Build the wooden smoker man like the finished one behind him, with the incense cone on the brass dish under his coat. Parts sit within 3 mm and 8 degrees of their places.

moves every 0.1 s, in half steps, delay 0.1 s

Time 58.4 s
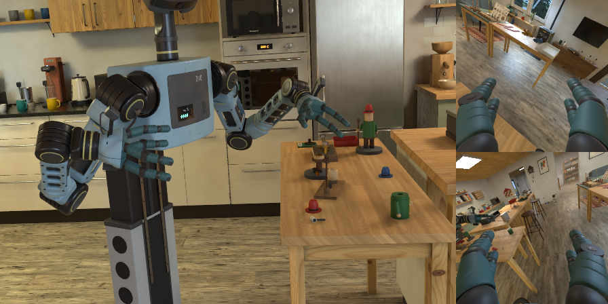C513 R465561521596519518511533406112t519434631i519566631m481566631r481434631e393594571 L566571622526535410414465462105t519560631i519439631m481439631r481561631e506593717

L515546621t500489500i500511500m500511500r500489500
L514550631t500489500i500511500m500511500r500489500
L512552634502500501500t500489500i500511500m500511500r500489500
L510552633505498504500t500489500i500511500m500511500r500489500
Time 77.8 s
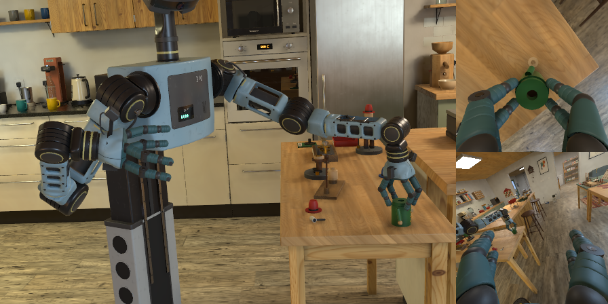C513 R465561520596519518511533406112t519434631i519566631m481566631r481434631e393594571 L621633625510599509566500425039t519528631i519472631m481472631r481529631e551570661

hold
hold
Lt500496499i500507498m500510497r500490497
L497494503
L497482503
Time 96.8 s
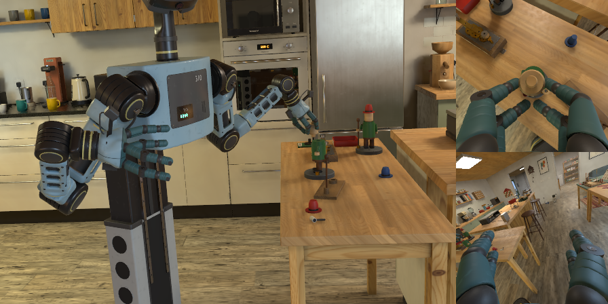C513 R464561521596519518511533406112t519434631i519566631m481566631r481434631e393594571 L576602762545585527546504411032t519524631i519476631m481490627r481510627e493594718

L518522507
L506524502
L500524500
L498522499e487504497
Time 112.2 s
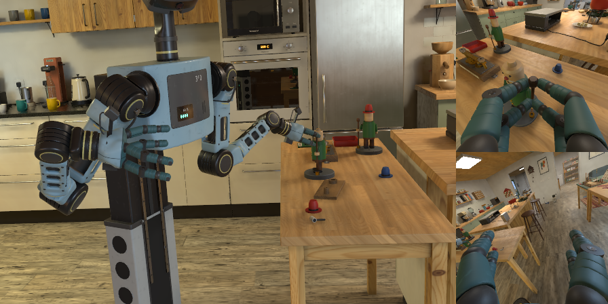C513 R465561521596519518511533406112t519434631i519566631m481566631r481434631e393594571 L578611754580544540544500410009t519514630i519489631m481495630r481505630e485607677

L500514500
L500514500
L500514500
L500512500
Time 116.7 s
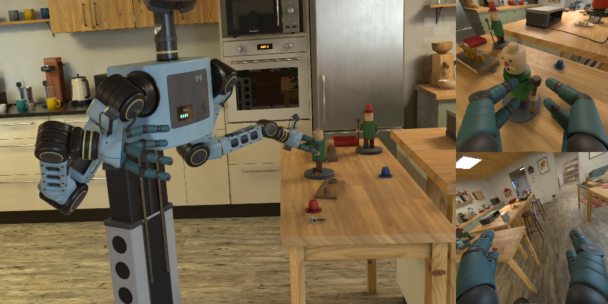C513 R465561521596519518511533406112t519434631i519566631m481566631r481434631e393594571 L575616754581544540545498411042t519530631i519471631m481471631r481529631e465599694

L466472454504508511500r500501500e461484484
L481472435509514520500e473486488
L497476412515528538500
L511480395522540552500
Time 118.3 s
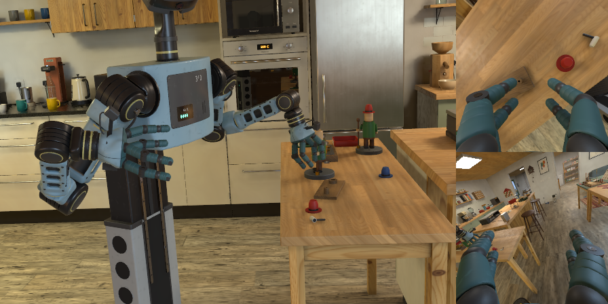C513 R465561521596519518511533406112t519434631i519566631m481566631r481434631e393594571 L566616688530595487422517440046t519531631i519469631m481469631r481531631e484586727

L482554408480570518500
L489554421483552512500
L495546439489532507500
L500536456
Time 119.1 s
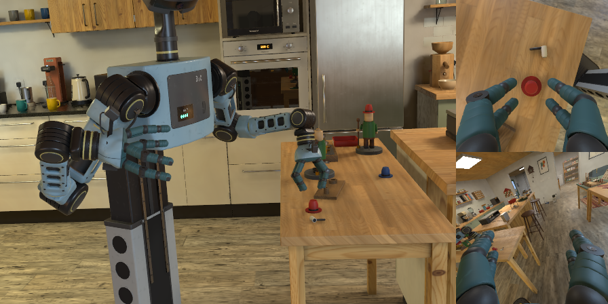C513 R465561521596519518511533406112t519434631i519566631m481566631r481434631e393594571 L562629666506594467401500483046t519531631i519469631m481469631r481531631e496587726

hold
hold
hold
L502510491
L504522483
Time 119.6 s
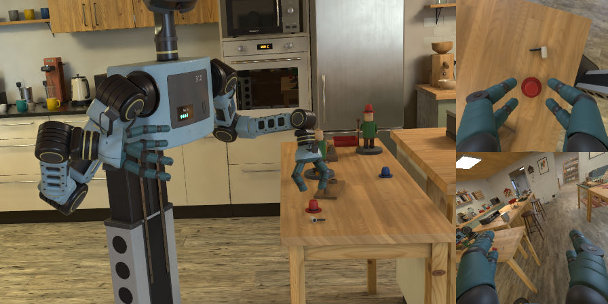C513 R465561521596519518511533406112t519434631i519566631m481566631r481434631e393594571 L562630665506594466401500484046t519531631i519469631m481469631r481531631e496587726

L505538478
L505550481
L502552488
L499548494
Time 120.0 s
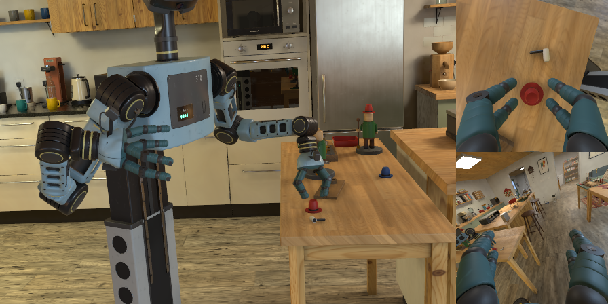C513 R465561521596519518511533406112t519434631i519566631m481566631r481434631e393594571 L563636662505594466401500484046t519531631i519469631m481469631r481531631e497589724

L500536500
L500528500
hold
hold
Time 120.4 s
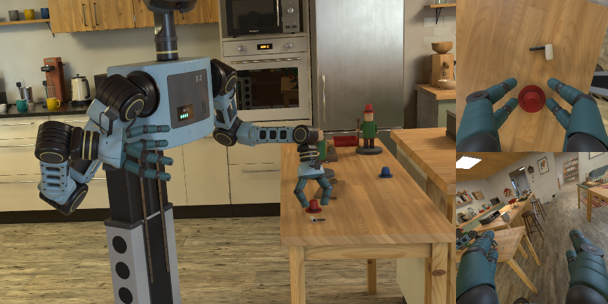C513 R465561521596519518511533406112t519434631i519566631m481566631r481434631e393594571 L563643662506594466401500484046t519531631i519469631m481469631r481531631e497590723

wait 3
L499500502
hold
hold
Lt500488500i500512500m500512500r500488500
hold
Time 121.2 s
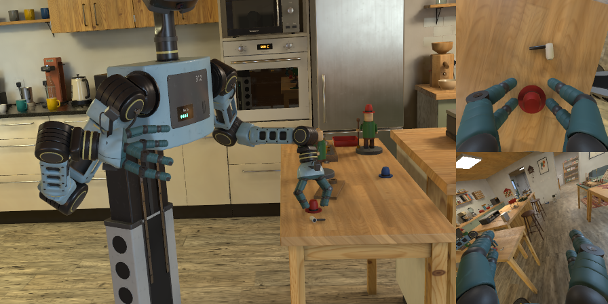C513 R465561521596519518511533406112t519434631i519566631m481566631r481434631e393594571 L563643662506594466401500484045t519531631i519469631m481469631r481531631e497590723

Lt500497500i500502500m500502500r500498500
Lt500495499i500508498m500508498r500492498
Lt500493497i500511496m500513496r500488496
Lt500490497i500515495m500516495r500485495
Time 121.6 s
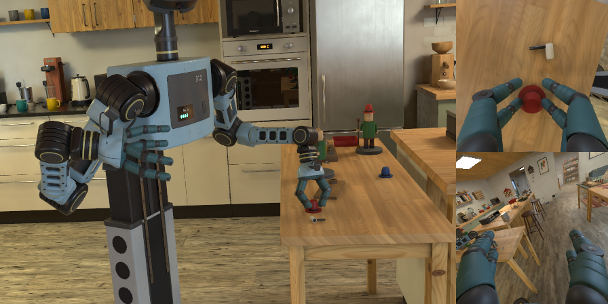C513 R465561521596519518511533406112t519434631i519566631m481566631r481434631e393594571 L563643662506594466401500484025t519521631i519479631m481478631r481522631e497590723

Li500510497m500514496r500486496
hold
hold
Lr500487496
Lt500501500i500499500m500513496r500488496
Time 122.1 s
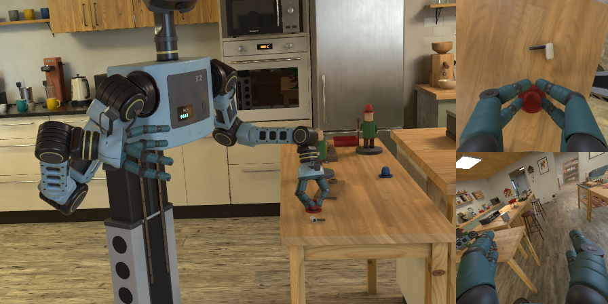C513 R465561521596519518511533406112t519434631i519566631m481566631r481434631e393594571 L563643662506594466401500484005t519513628i519492627m481479631r481521631e497590723

Lt500506502i500490504m500503500r500497500
L500494500t500506503
L500484500m500504500r500496500
L500468500m500505499r500494500
L500454500m500506499
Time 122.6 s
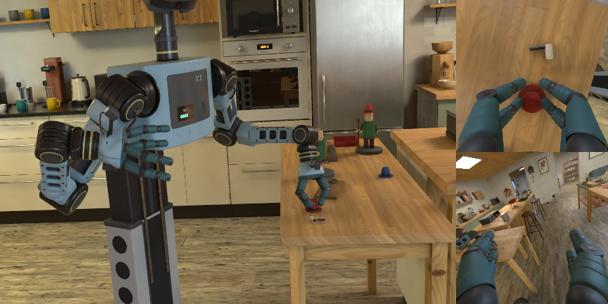C513 R465561521596519518511533406112t519434631i519566631m481566631r481434631e393594571 L563642662506594466401500484020t519519631i519483631m481478632r481522632e497590723

L500448500m500507499r500493499
L498450499r500493499
L500464500m500508498r500492498
L499480502
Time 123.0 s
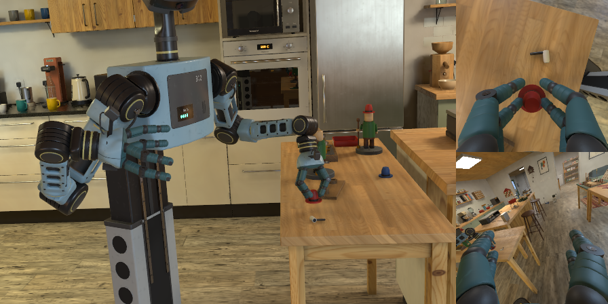C513 R465561521596519518511533406112t519434631i519566631m481566631r481434631e393594571 L563633662506594466401500484021t519519631i519482631m481478632r481522632e498589724

L500492500m500509498r500491498
Lm500509497r500491497
Lm500510497r500490497
hold
Lm500511496r500489496
hold
Lm500512496r500488496
Lr500488496
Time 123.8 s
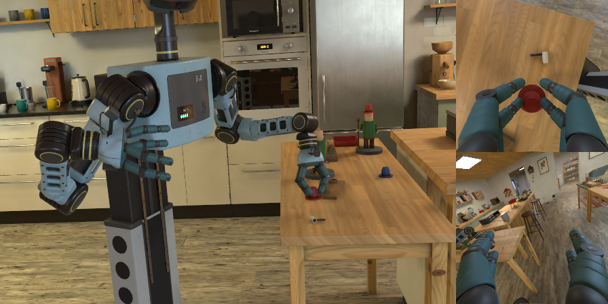C513 R465561521596519518511533406112t519434631i519566631m481566631r481434631e393594571 L563632662506594466401500484021t519519631i519482631m481479632r481521632e498588724

hold
Lm500513496r500487495
L499498504
L502490520500498500500m500514495r500486495
L505478538500494500500
L509464567500484500500m500515495
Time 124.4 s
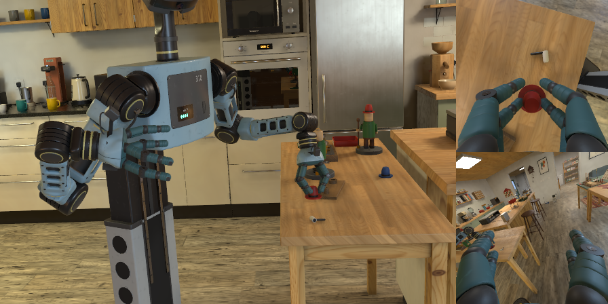C513 R465561521596519518511533406112t519434631i519566631m481566631r481434631e393594571 L563631663506594466401500483021t519519631i519482631m481479632r481521631e498588725

L511454587500472500500r500485495
L512450595500462500500m500516495
L512452593500456500500r500484495
L513454588500452500500
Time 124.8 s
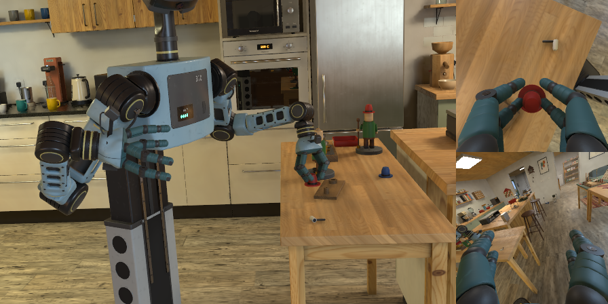C513 R465561521596519518511533406112t519434631i519566631m481566631r481434631e393594571 L565624677511594467405500468021t519519631i519482631m481479632r481521631e492586727

L513456585502452501500m500517494r500484494
L513456585502452501500r500483494
L513456585502452501500m500518494
L513456585500450500500r500482494
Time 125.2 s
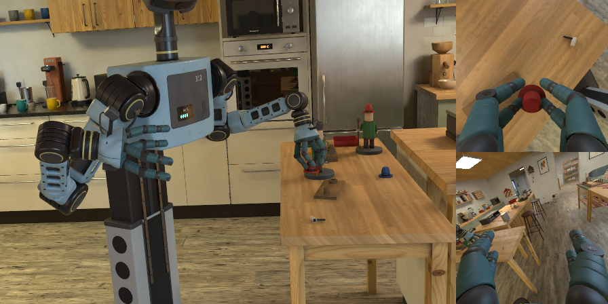C513 R465561521596519518511533406112t519434631i519566631m481566631r481434631e393594571 L568616692520594471418500443021t519519631i519482631m481479632r481521631e487586727

L514456587500450500500
L513456585500450500500m500519493e496494505
L514456587503450500500r500481494
L513456585502450501500r500481493
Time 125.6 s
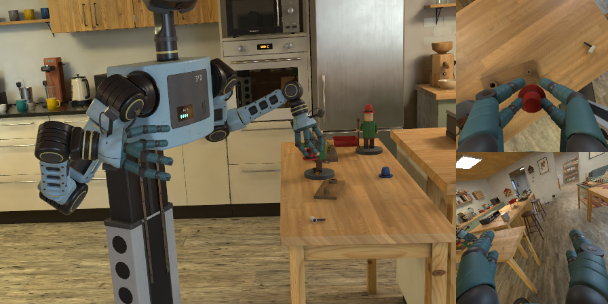C513 R465561521596519518511533406112t519434631i519566631m481566631r481434631e393594571 L570609706527594477437499422021t519519631i519482631m481479632r481521631e485586727

L514456587502452501500m500520493
L513458585500452500500r500480493e508476522
L514458587501452498500m500521492e504470527
L514460587503450500500e510470526
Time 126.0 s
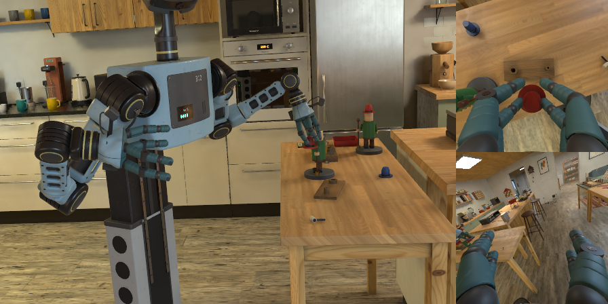C513 R465561521596519518511533406112t519434631i519566631m481566631r481434631e393594571 L572601721532594486461499408021t519519631i519482631m481479632r481521631e487584729

L514458587502452501500r500479492e519478518
L515460585502452501500m500522492e524482515
L514460587500452500500e519472521
L514464587501450498500m500522491r500478492e514464527
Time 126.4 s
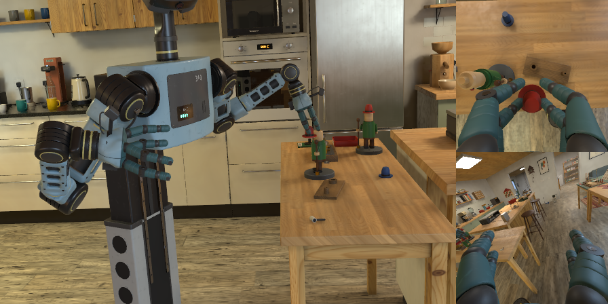C513 R465561521596519518511533406112t519434631i519566631m481566631r481434631e393594571 L575595736534594495489499401021t519519631i519482631m481480632r481521631e489580732

L514464587501452498500m500523491e515462526
L514466590503454500500
L515470592502460501500r500477491
L514480590502468501500
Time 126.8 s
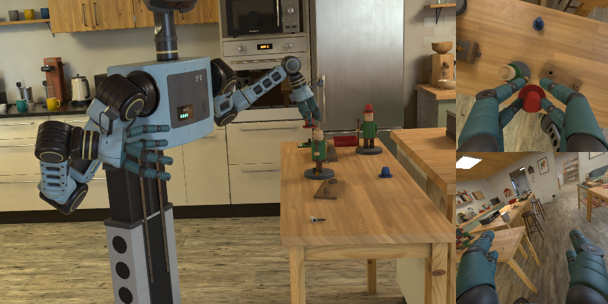C513 R465561521596519518511533406112t519434631i519566631m481566631r481434631e393594571 L577589752534594504516499401021t519519631i519482631m481480631r481521632e492574736

L513492575503480500500m500524491r500476491
L510506554503488500500m500524490
L503516534
L502516517r500475490
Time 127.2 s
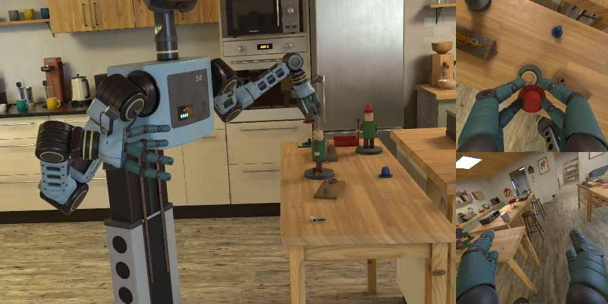C513 R465561521596519518511533406112t519434631i519566631m481566631r481434631e393594571 L579588764533594508528499404021t519519631i519482631m481480632r481521632e496571738

Lm500525490
L500502500
Lm500525489
Lm500526489r500474489
hold
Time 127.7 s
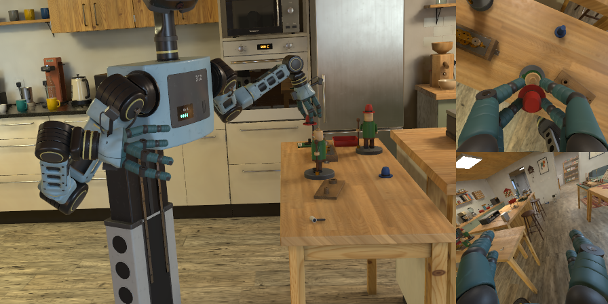C513 R465561521596519518511533406112t519434631i519566631m481566631r481434631e393594571 L579589766533594509529499404021t519519631i519482631m481480632r481520632e496571738

hold
Lr500473489
Lm500527488r500473488
L500498497
hold
Lm500528488r500472488
L500498497
Lm500528487r500472487
hold
Lm500529487r500471487
L508500499
L526504506r500471486
L539510509m500529486
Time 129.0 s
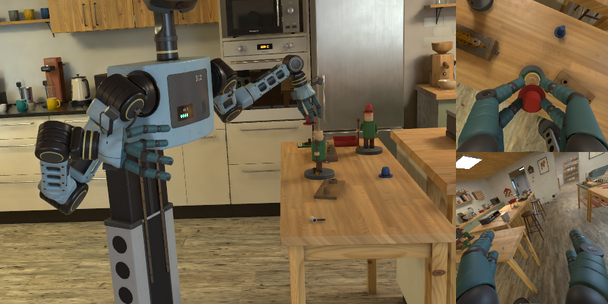C513 R465561521596519518511533406112t519434631i519566631m481566631r481434631e393594571 L580589765533594509528500404021t519519631i519482631m481480632r481520632e497571738

L544516510m500530486r500470486
L535522508
L520526504
L507526501e494502501
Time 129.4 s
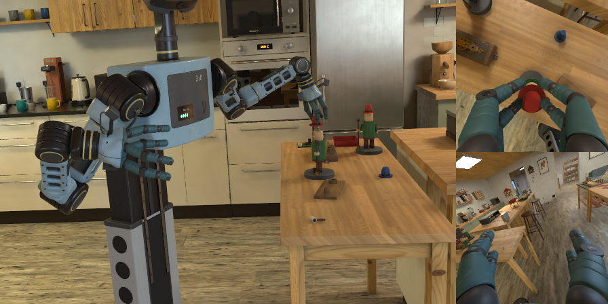C513 R465561521596519518511533406112t519434631i519566631m481566631r481434631e393594571 L586592767532594509528499404021t519519631i519482631m481480632r481520631e502569739

L500524497m500531485r500470485
L498518499r500469485
hold
hold
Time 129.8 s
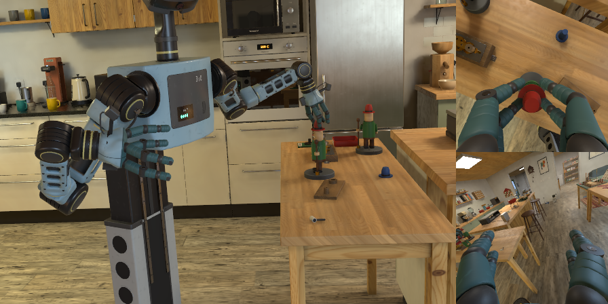C513 R465561521596519518511533406112t519434631i519566631m481566631r481434631e393594571 L587596767533594509528500404021t519519631i519482631m481480632r481520631e501569739

Lm500532484
Lr500469484
Lr500468484
hold
Lm500533484
hold
Lm500533483
Lr500467483
Lm500534483
Lt500506500i500493500m500528485r500472485
Lt500512500i500487500m500521488r500480488
Lm500519489r500481489
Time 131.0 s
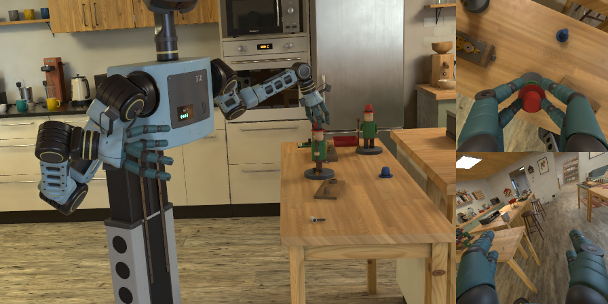C513 R465561521596519518511533406112t519434631i519566631m481566631r481434631e393594571 L587597767533594509528500404027t519522631i519479631m481480631r481520631e501569739

Lm500518490r500483490
Lm500516492r500485492
Lm500514493r500486494
Lm500512495r500488495
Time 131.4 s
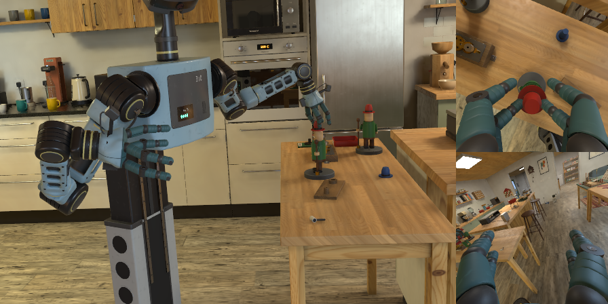C513 R465561521596519518511533406112t519434631i519566631m481566631r481434631e393594571 L587597767533594509528500404045t519531631i519469631m481480629r481521628e501569739

Lm500510496r500489496
Lm500508497r500491497
Lm500507498r500493498
Lm500505499r500495499
Lm500503500r500497500
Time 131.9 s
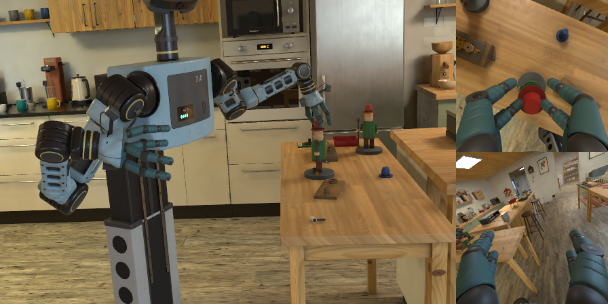C513 R465561521596519518511533406112t519434631i519566631m481566631r481434631e393594571 L587597767533594509528500404046t519531631i519469631m481479628r481521628e501569739

Lm500502500r500498500
Lm500500501r500500501
Lm500499501r500501501
Lm500497501r500503501
Lm500496501r500504501
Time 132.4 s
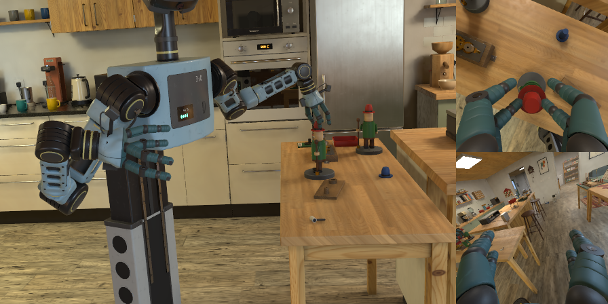C513 R465561521596519518511533406112t519434631i519566631m481566631r481434631e393594571 L587597767533594509528500404046t519531631i519469631m481477630r481523630e501569739

Lm500493501r500507501
Lm500494501r500506501
Lm500495501r500505501
hold
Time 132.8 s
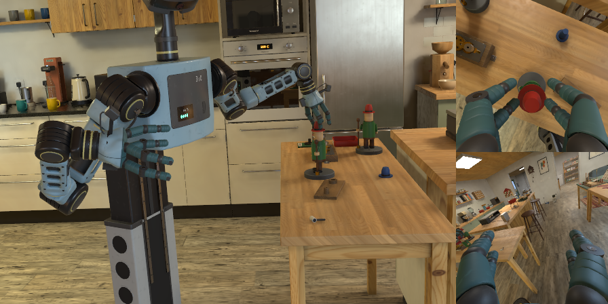C513 R465561521596519518511533406112t519434631i519566631m481566631r481434631e393594571 L587597767533594509528500404046t519531631i519469631m481471631r481529631e501569739

hold
Lm500499500e505512491
L498498499e518532478
Le533550463
Le545558454
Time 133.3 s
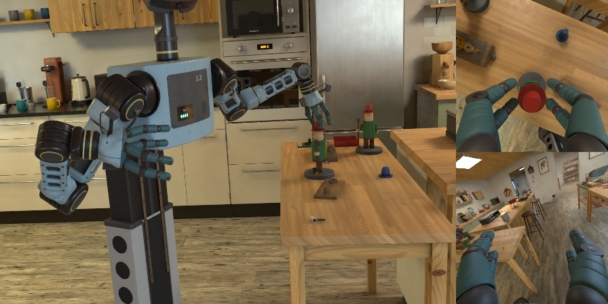C513 R465561521596519518511533406112t519434631i519566631m481566631r481434631e393594571 L587597767533594509528500404046t519531631i519469631m481469631r481531631e502571737

L500498497500500500500e550556448
Le556548445
Le558542442
Le561534441
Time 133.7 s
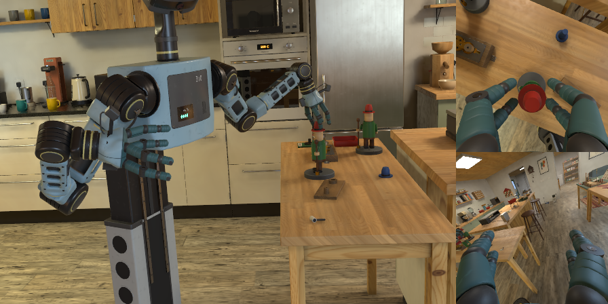C513 R465561521596519518511533406112t519434631i519566631m481566631r481434631e393594571 L587597767534594509528499404046t519531631i519469631m481469631r481531631e510580729

Le562526440
Le555518449
hold
hold
